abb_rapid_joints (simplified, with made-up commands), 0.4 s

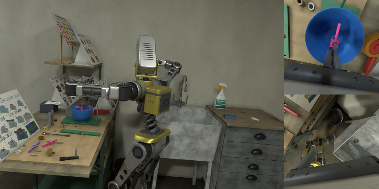R joints 3 115 22 116 -57 99 -147, 308 -349 298, 0 0 -100, 0 -100 0, 110. L joints 88 38 -85 102 -90 95 100, 440 143 128, 0 0 -100, 59 -81 0, 5. Torso joints 414. Base. Camera -757 1244 580, 54 -82 -20, -82 -56 9
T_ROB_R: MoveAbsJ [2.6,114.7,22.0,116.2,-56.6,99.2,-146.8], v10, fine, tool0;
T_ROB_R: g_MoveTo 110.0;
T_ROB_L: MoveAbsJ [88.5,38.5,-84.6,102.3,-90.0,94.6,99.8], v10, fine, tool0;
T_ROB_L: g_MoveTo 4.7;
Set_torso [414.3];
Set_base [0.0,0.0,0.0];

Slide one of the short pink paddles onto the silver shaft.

T_ROB_L: MoveAbsJ [87.7,38.5,-85.0,102.4,-90.9,93.8,99.9], v20, fine, tool0;
T_ROB_L: g_MoveTo 0.3;
Set_base [0.1,0.0,0.0];
